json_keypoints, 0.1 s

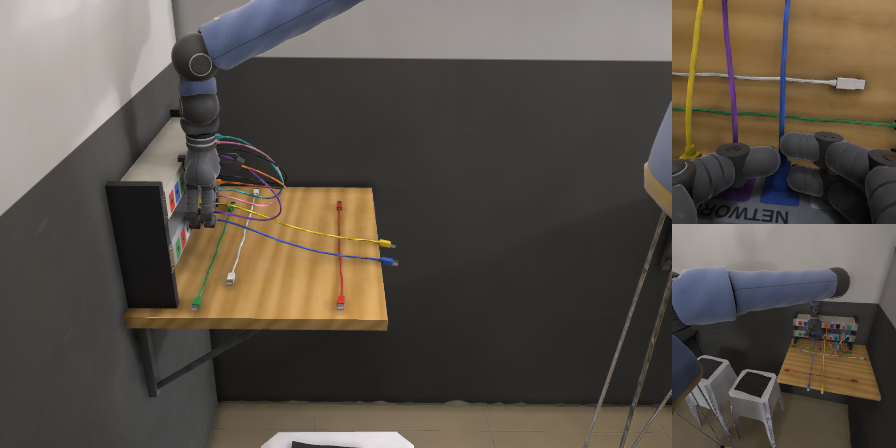R 879 -546 957, 5 -6 -100, 0 100 -6, 2, tips 0 -15 159, 15 6 159, -15 14 161. Base. Camera 593 594 1557, 0 -88 -47, -100 -1 1
{"arm": {"points": [872.6, -539.1, 1076.6, 878.8, -557.4, 957.6, 878.9, -535.1, 956.3], "thumb": [0.0, -14.9, 159.3], "index": [15.2, 6.1, 159.1], "middle": [-15.2, 13.7, 161.4]}, "base": [0.0, 0.0, 0.000]}

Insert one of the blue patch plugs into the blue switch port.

{"arm": {"points": [875.4, -538.1, 1077.5, 881.5, -561.5, 958.8, 881.5, -528.4, 956.9], "thumb": [0.0, -22.9, 160.3], "index": [15.2, 21.1, 160.1], "middle": [-15.2, 20.7, 160.4]}}
